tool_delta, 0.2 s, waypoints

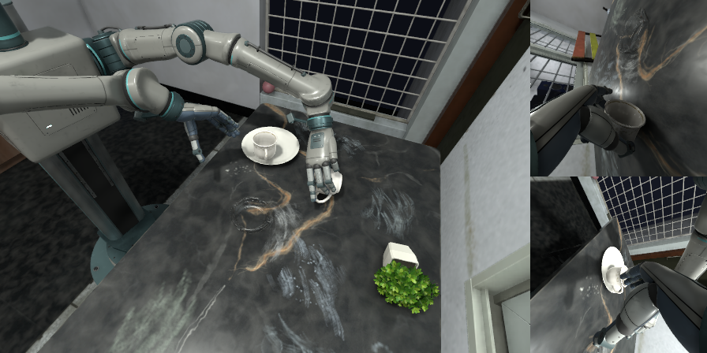R -120 431 505, 45 84 -31, 54 2 84, 93, tips 18 -12 122, 21 107 118, 4 105 123, -13 105 119, -28 102 98. L 166 500 448, 44 89 -16, 35 -1 94, 82, tips 13 -11 126, 24 -127 106, 4 -88 123, -13 -83 119, -17 -29 64. Camera 546, 1 74 67, 100 -1 0

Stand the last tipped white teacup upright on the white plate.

R500500500t500500500i500499500r500500500 L488502472500501499484t497480498i500500500m501513498r501507499l500500501
